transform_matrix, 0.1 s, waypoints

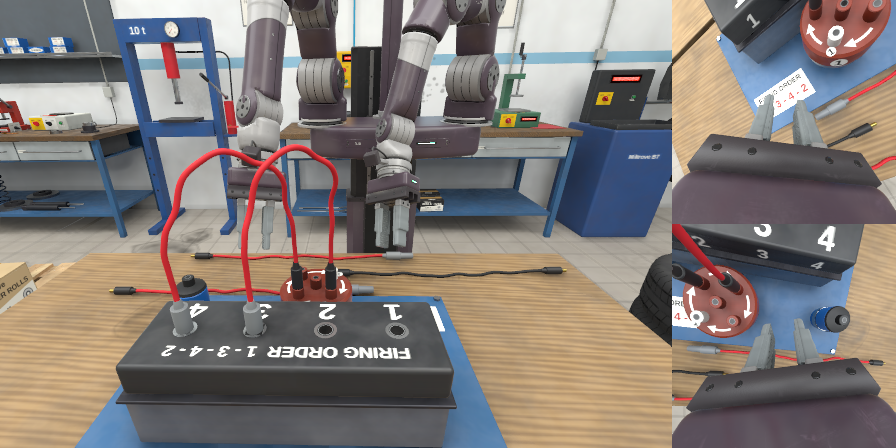R 463 -286 170, 40 -5 -92, 30 -94 18, 29. L 408 -43 145, 59 -7 -80, -59 -72 -37, 29. Base. Camera 961 -129 425, -91 -3 -41, -3 100 -1
right matrix: 0.868 0.296 0.398 0.463 0.342 -0.938 -0.047 -0.286 0.360 0.177 -0.916 0.170; gripper: 0.029
left matrix: 0.549 -0.591 0.591 0.408 -0.695 -0.716 -0.070 -0.043 0.465 -0.372 -0.804 0.145; gripper: 0.029
base: 0.000 0.000 0.000

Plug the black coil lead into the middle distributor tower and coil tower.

right matrix: 0.868 0.402 0.292 0.434 0.444 -0.891 -0.093 -0.266 0.223 0.211 -0.952 0.162
left matrix: 0.526 -0.635 0.566 0.394 -0.785 -0.619 0.034 0.004 0.329 -0.462 -0.824 0.137
base: 0.000 0.000 -0.001
